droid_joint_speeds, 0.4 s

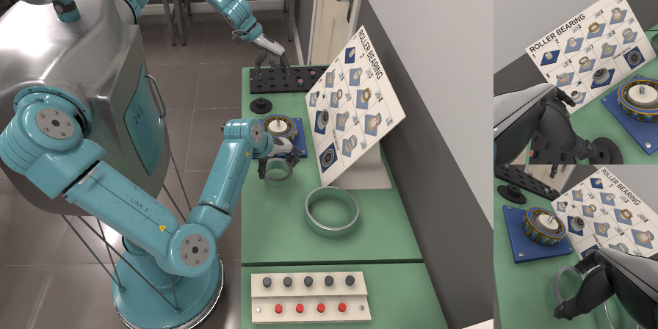R joints 46 21 -64 108 24 -76 39, 443 -6 911, 0 0 -100, 86 52 0, 79, tips 16 2 125, 21 96 127, 4 95 125. L joints 112 79 -129 120 54 -36 63, 449 329 977, 0 -21 -98, -100 0 0, 57, tips 15 2 124, 15 -96 125, 6 -44 74. Torso joints 364. Base. Camera 388 -638 1637, -3 67 -75, 100 0 -4

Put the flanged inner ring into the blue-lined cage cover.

[0.27, -0.22, 0.05, 0.04, 0.15, -0.34, 0.09, 0.33, 0.000, 0.000, 0.000, 0.000, 0.000, 0.000, 0.000, 0.000, 0.000, 0.01, 0.00, 0.00, 0.00, 0.01, 0.00, -0.01, 0.41, 0.000, 0.000, 0.000, 0.000, 0.000, 0.000, 0.000, 0.000, 0.000, -0.002, 0.000, 0.000, 0.000]
